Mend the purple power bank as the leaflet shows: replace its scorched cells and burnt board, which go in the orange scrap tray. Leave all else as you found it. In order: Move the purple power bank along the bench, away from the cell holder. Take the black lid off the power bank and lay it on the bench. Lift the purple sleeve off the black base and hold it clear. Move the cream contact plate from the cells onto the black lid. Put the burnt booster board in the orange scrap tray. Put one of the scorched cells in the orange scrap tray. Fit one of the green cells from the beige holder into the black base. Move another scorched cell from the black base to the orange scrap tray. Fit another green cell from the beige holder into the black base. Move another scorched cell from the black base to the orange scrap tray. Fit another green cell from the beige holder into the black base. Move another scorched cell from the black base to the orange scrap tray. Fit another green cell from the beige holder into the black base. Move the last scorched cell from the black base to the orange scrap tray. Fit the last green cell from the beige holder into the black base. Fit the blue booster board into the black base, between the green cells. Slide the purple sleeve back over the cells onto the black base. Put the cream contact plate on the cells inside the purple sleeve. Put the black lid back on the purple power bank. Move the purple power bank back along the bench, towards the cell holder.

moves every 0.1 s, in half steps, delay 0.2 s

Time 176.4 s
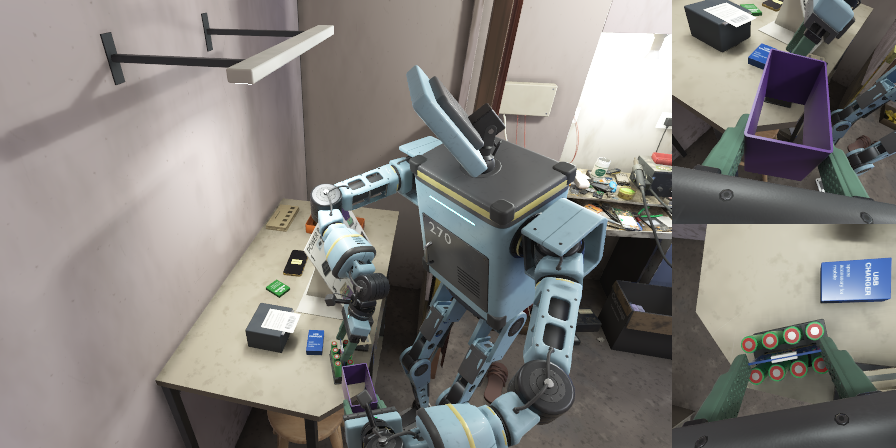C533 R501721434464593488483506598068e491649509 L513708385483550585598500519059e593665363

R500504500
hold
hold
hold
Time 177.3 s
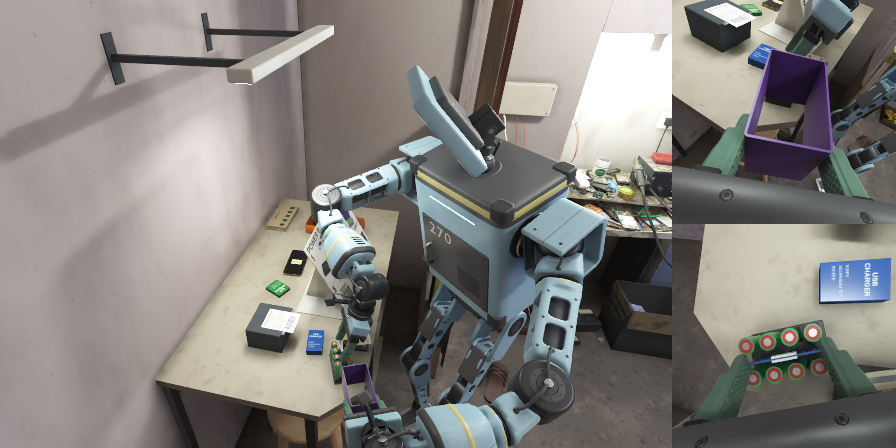C533 R500722434464593489483505598068e491649509 L513708385483550585598500519059e593665363

R502506496508500501500
R500504498
hold
R500500500
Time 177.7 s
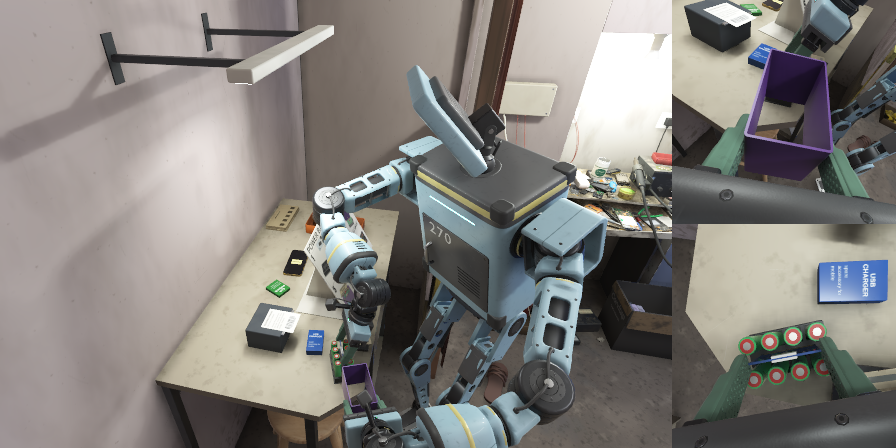C533 R500724434463593495483499599068e493650505 L513708385483550585598500519059e593665363

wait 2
R500500498
R500502498500500500510
R500502500500500500507
R500496500
R500472502500498500500
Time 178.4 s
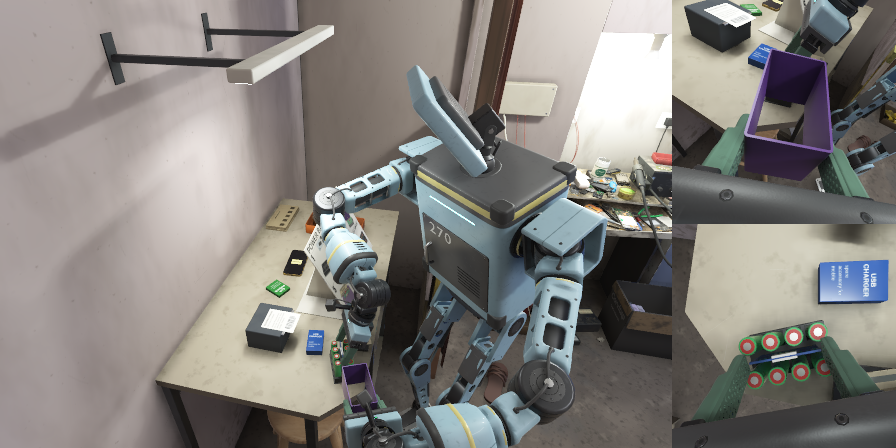C533 R500724433463593495483499599078e493650505 L513708385483550585598500519059e593665363

R502452504500492498460e491466509
R507466513504480496460
R510492521508470495465
R513506525508464495500
